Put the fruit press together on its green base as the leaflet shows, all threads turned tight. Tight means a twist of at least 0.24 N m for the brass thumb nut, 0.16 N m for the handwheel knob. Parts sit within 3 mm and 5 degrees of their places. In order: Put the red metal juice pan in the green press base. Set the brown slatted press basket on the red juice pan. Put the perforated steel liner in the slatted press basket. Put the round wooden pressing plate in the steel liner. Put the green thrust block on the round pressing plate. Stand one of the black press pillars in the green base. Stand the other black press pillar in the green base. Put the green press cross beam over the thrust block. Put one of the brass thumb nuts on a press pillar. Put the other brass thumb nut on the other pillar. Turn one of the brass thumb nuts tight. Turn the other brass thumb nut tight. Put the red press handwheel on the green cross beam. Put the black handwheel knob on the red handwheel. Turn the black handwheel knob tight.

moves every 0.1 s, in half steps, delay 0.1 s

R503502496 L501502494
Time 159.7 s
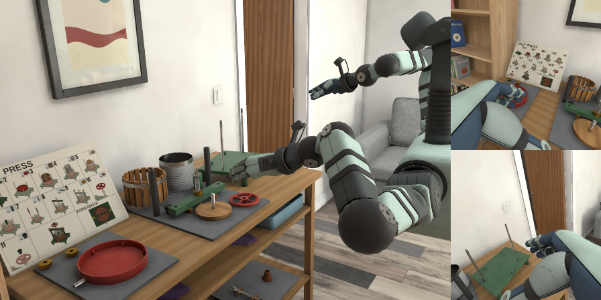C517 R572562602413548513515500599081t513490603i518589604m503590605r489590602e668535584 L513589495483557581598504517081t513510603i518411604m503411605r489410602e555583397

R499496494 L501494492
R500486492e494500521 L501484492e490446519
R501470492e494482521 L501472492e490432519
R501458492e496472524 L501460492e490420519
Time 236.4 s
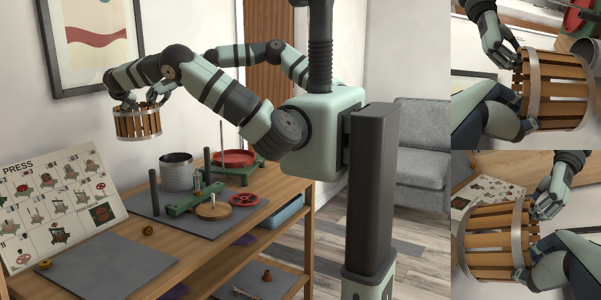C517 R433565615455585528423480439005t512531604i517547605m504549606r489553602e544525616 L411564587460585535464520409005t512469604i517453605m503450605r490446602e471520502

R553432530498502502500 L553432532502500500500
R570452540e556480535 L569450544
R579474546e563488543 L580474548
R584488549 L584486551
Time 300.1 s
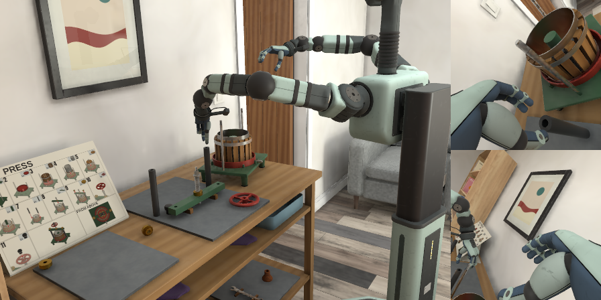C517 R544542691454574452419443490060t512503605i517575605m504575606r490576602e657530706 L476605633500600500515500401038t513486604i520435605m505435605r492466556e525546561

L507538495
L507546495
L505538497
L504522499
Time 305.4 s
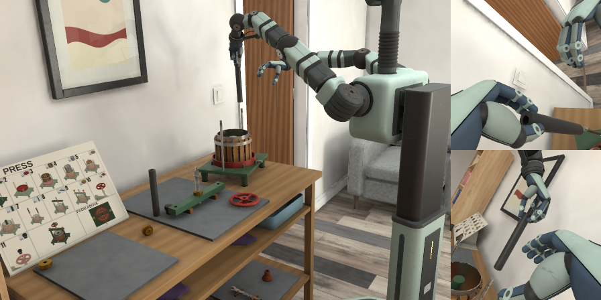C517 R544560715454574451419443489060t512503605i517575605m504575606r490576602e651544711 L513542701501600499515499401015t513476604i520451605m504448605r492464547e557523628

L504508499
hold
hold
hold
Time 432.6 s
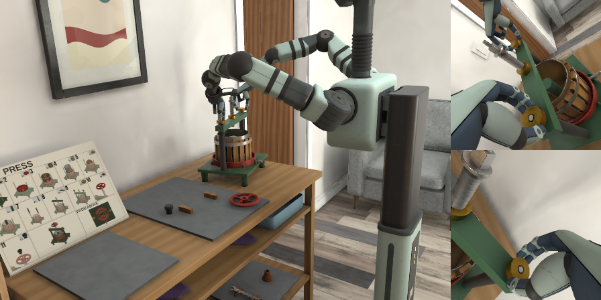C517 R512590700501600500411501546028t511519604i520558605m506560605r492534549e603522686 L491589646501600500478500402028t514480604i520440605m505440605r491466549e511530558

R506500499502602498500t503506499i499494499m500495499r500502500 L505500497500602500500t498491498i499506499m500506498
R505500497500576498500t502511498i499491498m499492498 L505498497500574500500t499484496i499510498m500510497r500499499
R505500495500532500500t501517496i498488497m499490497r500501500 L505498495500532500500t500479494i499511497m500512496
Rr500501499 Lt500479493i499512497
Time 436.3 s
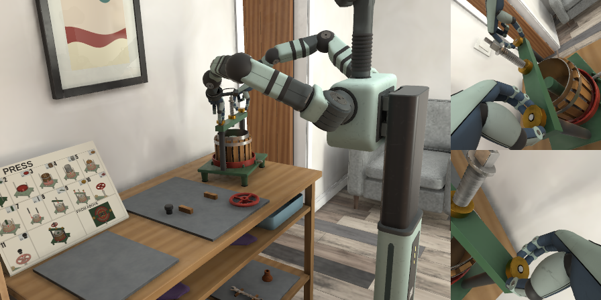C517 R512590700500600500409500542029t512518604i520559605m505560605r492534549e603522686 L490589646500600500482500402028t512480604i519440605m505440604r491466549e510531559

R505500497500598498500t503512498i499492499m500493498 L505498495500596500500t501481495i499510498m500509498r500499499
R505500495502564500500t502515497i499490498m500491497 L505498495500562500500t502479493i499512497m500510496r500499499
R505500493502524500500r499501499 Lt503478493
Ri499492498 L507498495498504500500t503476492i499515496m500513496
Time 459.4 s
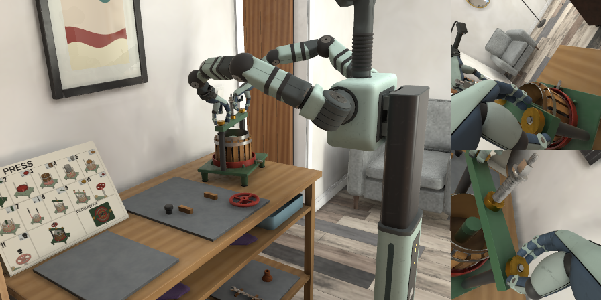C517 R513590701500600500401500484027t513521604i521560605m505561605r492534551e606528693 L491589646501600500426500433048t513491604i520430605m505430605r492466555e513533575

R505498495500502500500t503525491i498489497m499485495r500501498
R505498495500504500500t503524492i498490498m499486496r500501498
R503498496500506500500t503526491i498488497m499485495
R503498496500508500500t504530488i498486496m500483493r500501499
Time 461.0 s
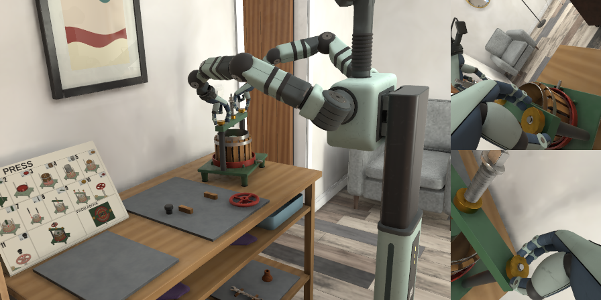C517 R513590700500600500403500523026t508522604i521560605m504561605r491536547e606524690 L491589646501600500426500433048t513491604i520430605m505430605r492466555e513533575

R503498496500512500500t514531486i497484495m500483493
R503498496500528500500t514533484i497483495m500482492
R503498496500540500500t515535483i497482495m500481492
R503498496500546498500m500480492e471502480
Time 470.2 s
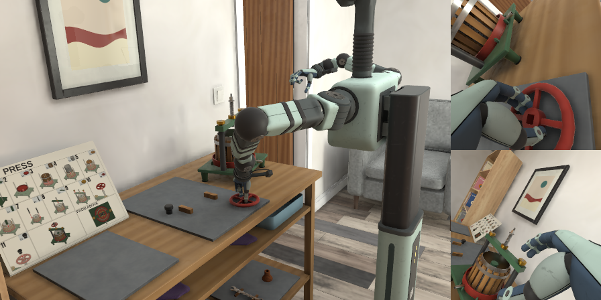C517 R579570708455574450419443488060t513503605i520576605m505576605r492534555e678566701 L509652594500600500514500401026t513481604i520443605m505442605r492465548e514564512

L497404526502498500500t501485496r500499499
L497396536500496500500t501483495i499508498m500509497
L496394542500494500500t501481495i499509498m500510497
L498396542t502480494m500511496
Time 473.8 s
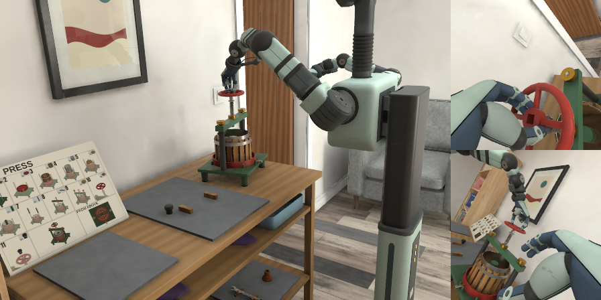C517 R579570708455574450419443488060t513503605i520576605m505576605r492534555e678566701 L503566674499600499543500409025t513480604i520443605m506442605r492464547e530518585

hold
hold
hold
hold
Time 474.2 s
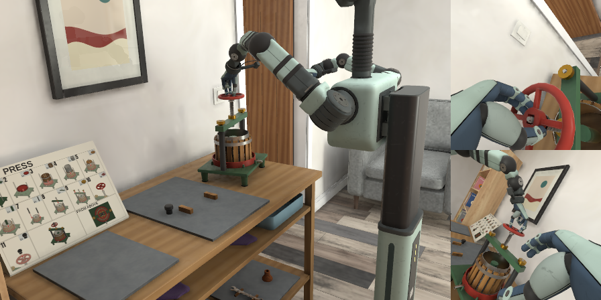C517 R579570708455574450419443488060t513503605i520576605m505576605r492534555e678566701 L502569674499600499543499409025t513480604i520443605m506442605r492464547e529519585

L503506496500498500500
L503514496500496500500
hold
L501500496
L501498496
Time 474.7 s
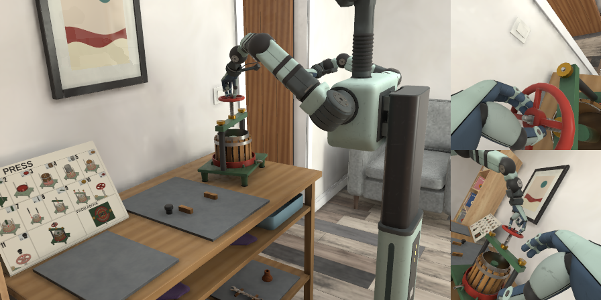C517 R579570708455574450419443488060t513503605i520576605m505576605r492534555e678566701 L503571674499600499544499410025t513481604i520443605m506442605r492464547e528519585

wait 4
L501500494
hold
hold
Lt502485496i500506499m499508497
Lt501495499i500502500m500503499
L501500496t500501500i500499500m500499500
hold
Lt500501500
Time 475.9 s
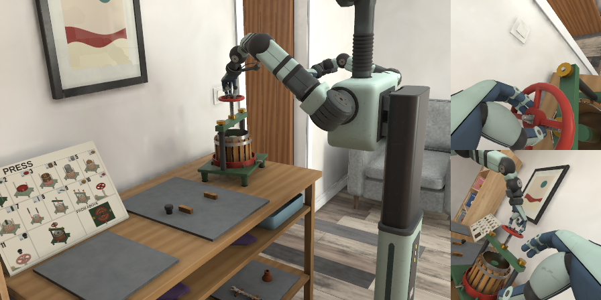C517 R579570708455574450419443488060t513503605i520576605m505576605r492534555e678566701 L503571674499600499544499410028t513482604i520442605m506441606r492464547e528519585

Li500499500m500499500
Lt500503500i500497500m500497500
Lt500507500i500492500m500492500r500501502
Lt500508500i500491500m500492500r500502505
Lt500505500i500494500r500502506
Lr500501505
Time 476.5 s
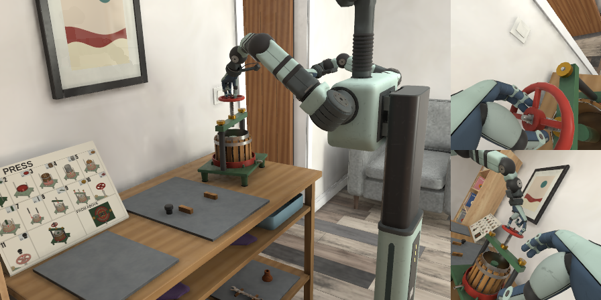C517 R579570708455574450419443488060t513503605i520576605m505576605r492534555e678566701 L503571674499600499544499410041t513488604i520434605m506434606r492465549e528519585

Lr500500504
hold
hold
Lt500499500
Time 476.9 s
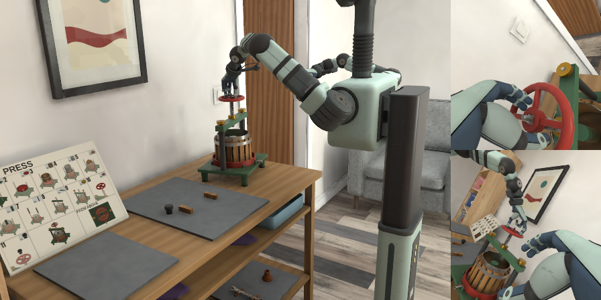C517 R579570708455574450419443488060t513503605i520576605m505576605r492534555e678566701 L503571674499600499544499410046t513490604i520432605m506432606r492466555e528519585

L499494494m500501500
L496466489500504500500
L488438477500508500500
L471442448500508500500
L453460418500508500500e475492438
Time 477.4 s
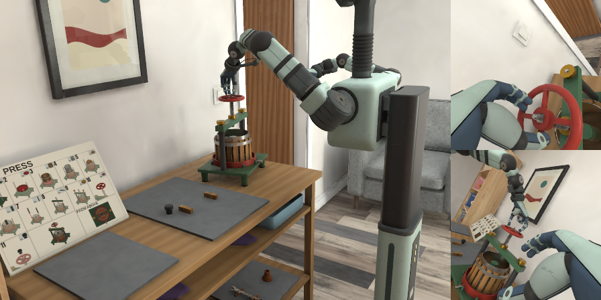C517 R579570708455574450419443488060t513503605i520576605m505576605r492534555e678566701 L501565672499600499541499409045t513489604i520432605m506432606r492466555e529517583

L441474403500508500500
R497498495502500500500 L437480401500506498500
L443484404500506498500
L443482404500506500500
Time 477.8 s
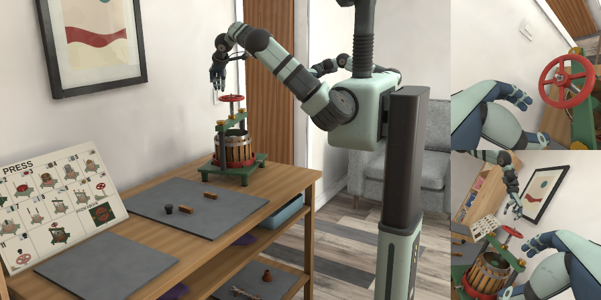C517 R579570708455575451419443488060t513503605i520576605m505576605r492534555e678566701 L490558654499600499536500407045t513489604i520432605m506432606r492466555e524515568

L445488406500508500500
L443496404500506500500
L441510401498506500500
L443524404498506500500
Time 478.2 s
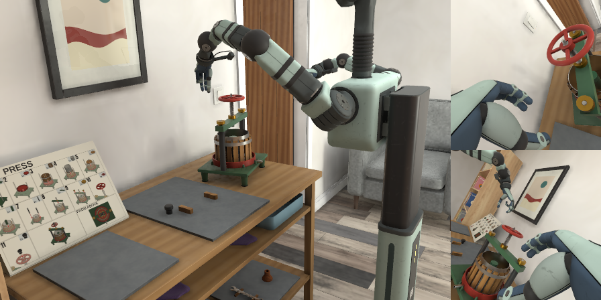C517 R579570708455574451419443488060t513503605i520576605m505576605r492534555e678566701 L478556634500600500531500405045t513489604i520432605m506432606r492466555e521516553

L445538406500506500500e479530451
R501498496 L450548411500506500500
L451558415500506500500
L456562420500506500500
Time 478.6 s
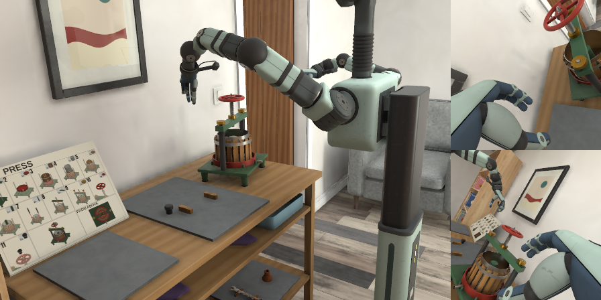C517 R579570708455575451419443488060t513503605i520576605m505576605r492534555e678566701 L466564614500600500527500404045t513489604i520432605m506432606r492466555e518521541

L456566420498504500500
L456566422498504500500
L457566425500506500500
L457568425500506500500
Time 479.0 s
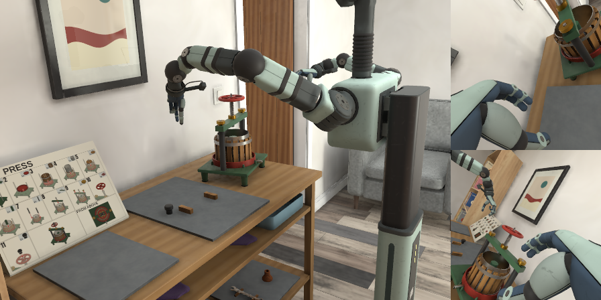C517 R579570708455575451419443488060t513503605i520576605m505576605r492534555e678566701 L455578598500600500523500403045t513489604i520432605m506432606r492466555e515529534

L459574425500504500500
L464580434500504500500
L473588448500504500500
L481600460500504500500
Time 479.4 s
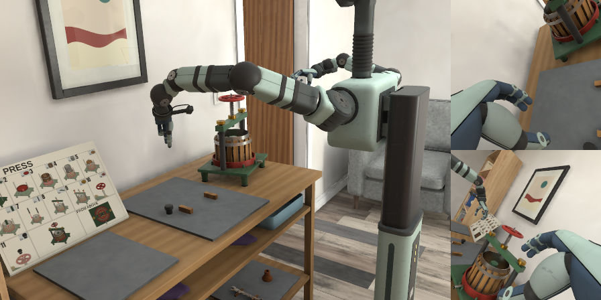C517 R579570708455575451419443488060t513503605i520576605m505576605r492534555e678566701 L446594583500600500519500402045t513489604i520432605m506432606r492466555e511537531

L490604476500504500500
L496608487
L501608494502502502500
L505606497502504502500
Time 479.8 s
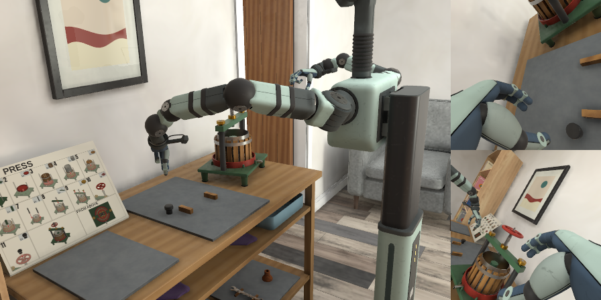C517 R579570708455575451419443488060t513503605i520576605m505576605r492534555e678566701 L443613578501600500516500401045t513489604i520432605m506432606r492466555e507548530

L504596499
L504584499500502500500
L504550499
hold
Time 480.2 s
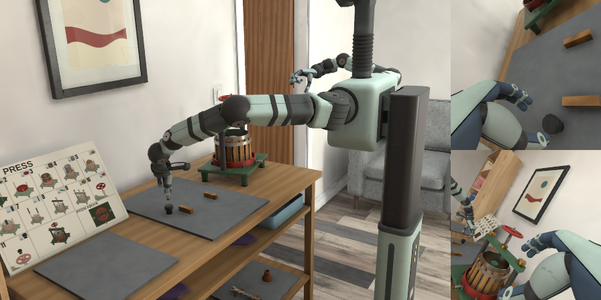C517 R579570708455575451419443488060t513503605i520576605m505576605r492534555e678566701 L443638577501600500514500401045t513489604i520432605m506432606r492466555e505560533

hold
L502496498
hold
L502500500
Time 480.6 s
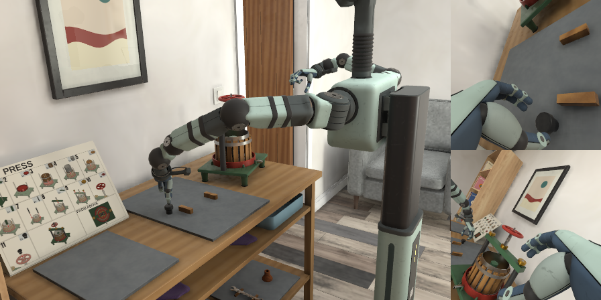C517 R579570708455575451419443488060t513503605i520576605m505576605r492534555e678566701 L443640577500600500514500401045t513489604i520432605m506432606r492466555e504561533

L500514500
L500528500
L500534500
L502530500
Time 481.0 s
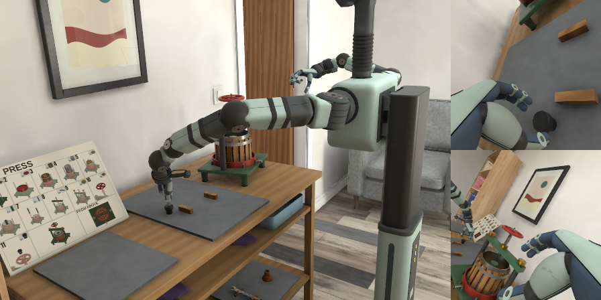C517 R579570708455575451419443488060t513503605i520576605m505576605r492534555e678566701 L442643577500600500514500401045t513489604i520432605m506432606r492466555e504563534

L502518498
L502504498
hold
Lt500498500i500502500m500502500
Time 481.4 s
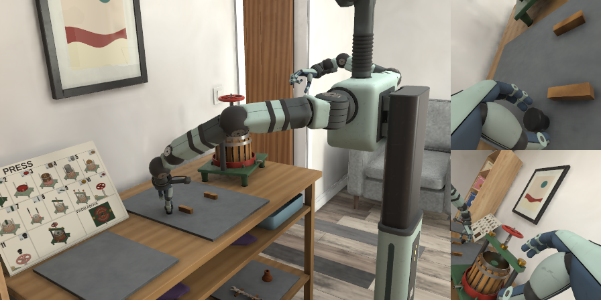C517 R579570708455575451419443488060t513503605i520576605m505576605r492534555e678566701 L442647578500600500514500401045t513489604i520432605m506432606r492466555e504566535

Lt500495500i500505500m500506500
hold
Lt500495500i500505500m500506500
Lt500496500i500505500m500506500
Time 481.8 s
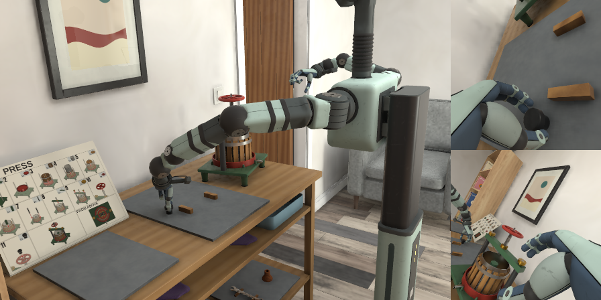C517 R579570708455575451419443488060t513503605i520576605m505576605r492534555e678566701 L442647578500600500514500401036t513485604i520436605m506438606r492466555e504566535

Lt499496500i500505500m500506500
Lt499496500i500505500m500506500
Lt500501500i500505500m500501499
Lt500501500i500505500
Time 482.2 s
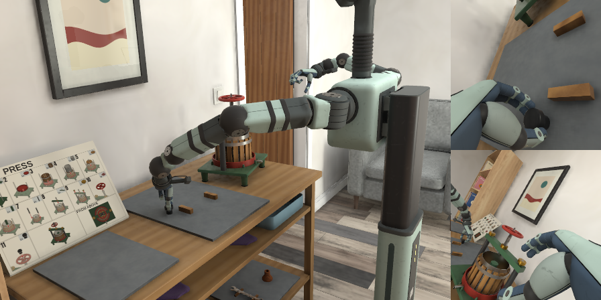C517 R579570708455575451419443488060t513503605i520576605m505576605r492534555e678566701 L442647578500600500514500401028t513483605i520442605m506443606r492466555e504566535

Li500505500
Lt500495499i500501499m499503499
Lt501489498i499502499m499505499r500500499
Lt501485497i499504498m500506498r500500497
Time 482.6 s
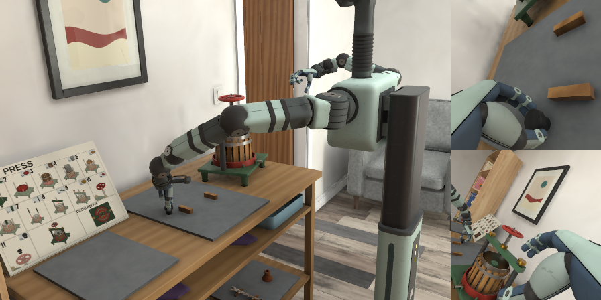C517 R579570708455575451419443488060t513503605i520576605m505576605r492534555e678566701 L442647578500600500514500401027t513484604i520445605m505444605r492466555e504566535

Lt501489498i499504499m500504499
Lt500491499
Lr500500498
Lm500505499r500500498
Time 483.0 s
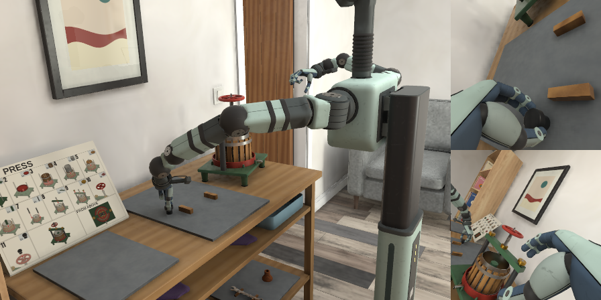C517 R579570708455575451419443488060t513503605i520576605m505576605r492534555e678566701 L442647578500600500514500401025t513482604i520444605m505444605r492466552e504566535

hold
Lt500491498r500500498
L502498500
hold
L504498501r500499498
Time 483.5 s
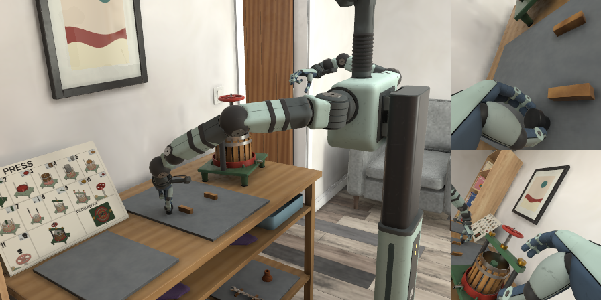C517 R579570708455575451419443488060t513503605i520576605m505576605r492534555e678566701 L442647578500600500514500401025t513482605i520445605m505444605r492466550e504566535

hold
hold
L504470501500494500500e504486489
L506440503500488500500m500505498r500499499
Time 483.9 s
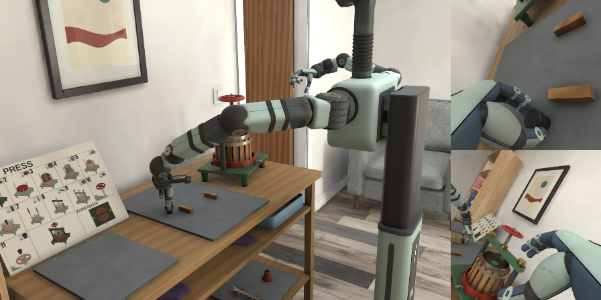C517 R579570708455575451419443488060t513503605i520576605m505576605r492534555e678566701 L442647578500600500514500401025t513482604i520444605m505444605r492465548e504566535

L513432507500478500500
L519438508500468500500
L519442508500464500500t500489498
L519442510500464500500t500488498i500505499m500506498
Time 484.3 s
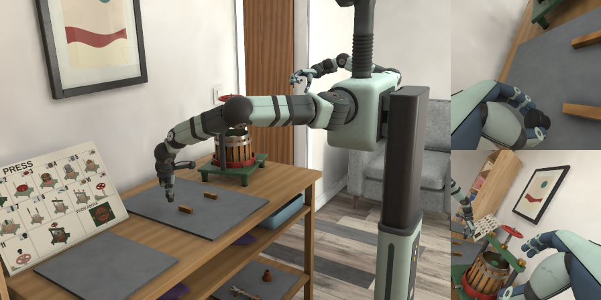C517 R579570708455575451419443488060t513503605i520576605m505576605r492534555e678566701 L445635579500600500530500404025t513482604i520445605m505444605r492464547e507558527

L518442512500464500500t501487497i500506498m500507497
L518444512500464502500
L518442512500462502500
L520442510500464500500i499505499
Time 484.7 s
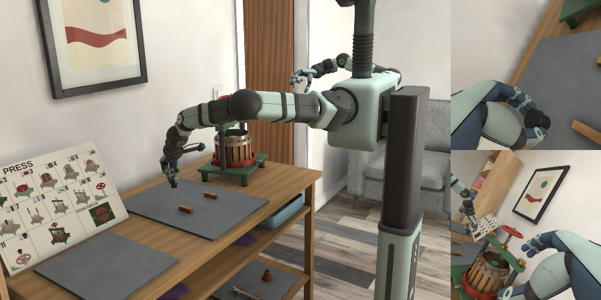C517 R579570708455575451419443488060t513503605i520576605m505576605r492534555e678566701 L448623582500600500554500416025t513482605i520445605m506445605r492464547e511552519

L520442510500464500500
L519442510500464500500e504486499
L518444512500464500500e503480505
L518446512500464500500t500488498i499505499m499506498
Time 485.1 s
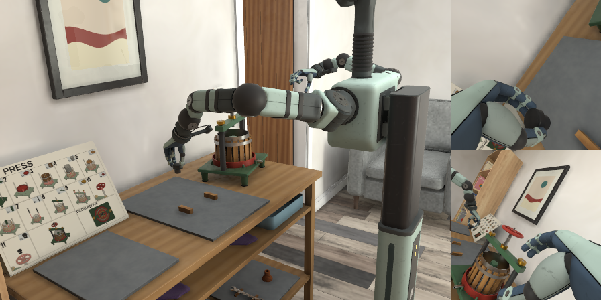C517 R579570708455575451419443488060t513503605i520576605m505576605r492534555e678566701 L452610584500600500575500434025t513482604i520445605m506444605r492464547e514548516

L518444512500464502500t500491498i499503499m499505498
L520442510500464502500
L520442510500464500500
L520442512500462500500
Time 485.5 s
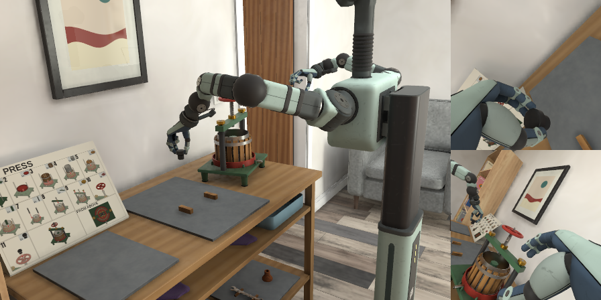C517 R579570708455575451419443488060t513503605i520576605m505576605r492534555e678566701 L456599586500600500590500457025t513482604i520445605m505444605r492464547e514541520

L520444512500464500500
L520444512500464500500e511442549
L519444510500464500500e520430555
L519444510500464500500e528428558
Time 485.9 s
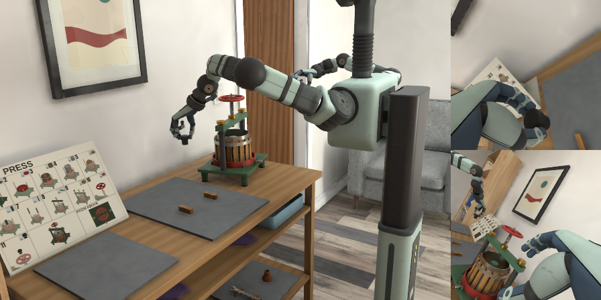C517 R579570708455575451419443488060t513503605i520576605m505576605r492534555e678566701 L460587589500600500599500484025t513482604i520445605m505444605r492464547e515530528

L520444510500464500500e533432561
L519444510500464500500e538436566
L519444508500464500500e544442569
L519444508500464500500e546448570
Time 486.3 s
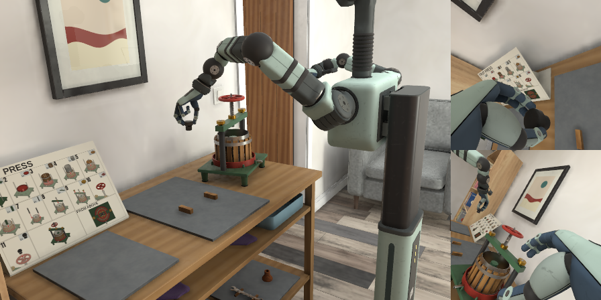C517 R579570708455575451419443488060t513503605i520576605m505576605r492534555e678566701 L464575591500600500599500511025t513482604i520445605m505444605r492464547e523516541

L519444508500464502500e547456574
L519444508500464502500e549464576
L519444508498464500500e550472581
L517446507498464500500e547480584
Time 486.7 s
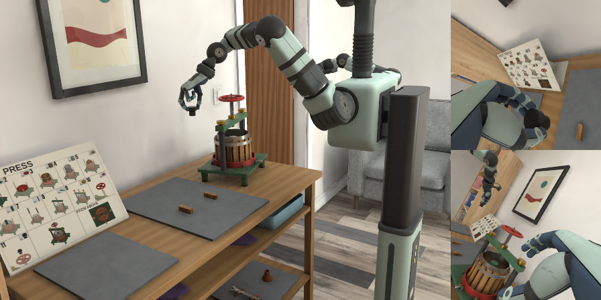C517 R579570708455575451419443488060t513503605i520576605m505576605r492534555e678566701 L468563594500600500592500538025t513482604i520445605m505444605r492464547e533506556

L517446505500464500500e546490588
L517450505500466500500e543500584
L512468502500480502500e526504556
hold
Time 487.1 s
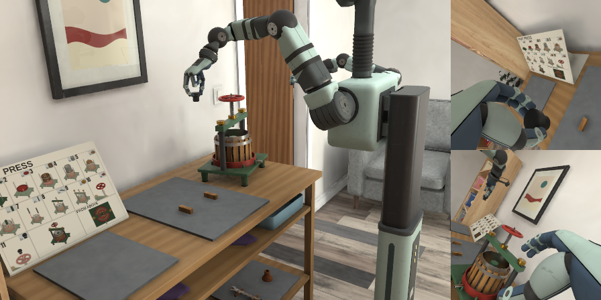C517 R579570708455575451419443488060t513503605i520576605m505576605r492534555e678566701 L472552596500600500579500561025t513482604i520445605m505444605r492464547e544503573

hold
L499500494
B500500499
B500500493
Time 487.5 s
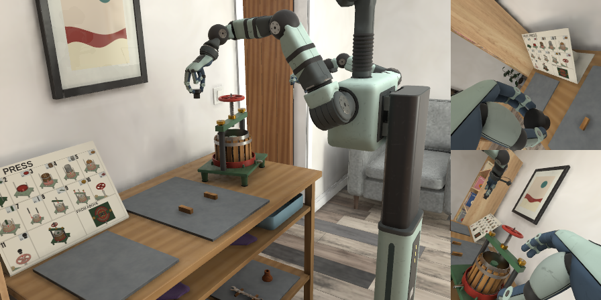C517 R579570708455575451419443488060t513503605i520576605m505576605r492534555e678566701 L473550596499600500577501563025t513482604i520445605m505444605r492464547e545503575

L502498498500498500500 B500500480
B500500466
L503498496500500500500 B500500453
B500501443
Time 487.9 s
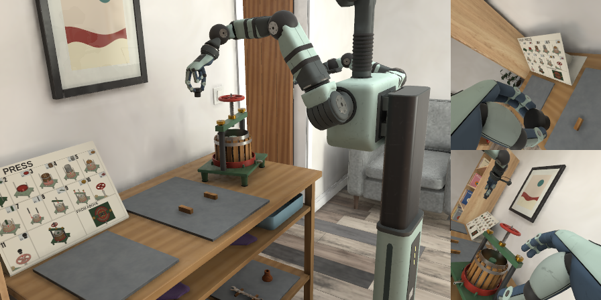C517 R583570710453575453418443491060t513503605i520576605m505576605r492534555e685566698 L473550602499600500579501561025t513482604i520445605m505444605r492464547e545503580

B500501434
B500501429
B501500426
B501500425
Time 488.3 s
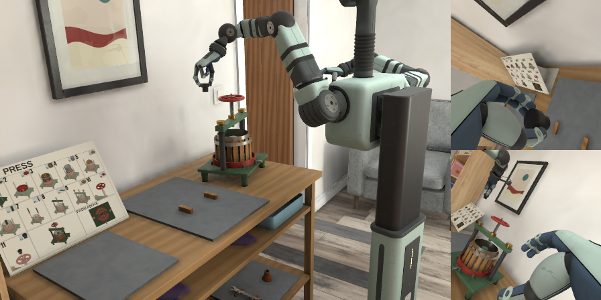C517 R610570715445575463418443508060t513503605i520576605m505576605r492534555e704566684 L480550631499600500590501543025t513482604i520445605m505444605r492464547e545503594

B500500430
B500501435
L499500494t499491498 B500501445
B500500455
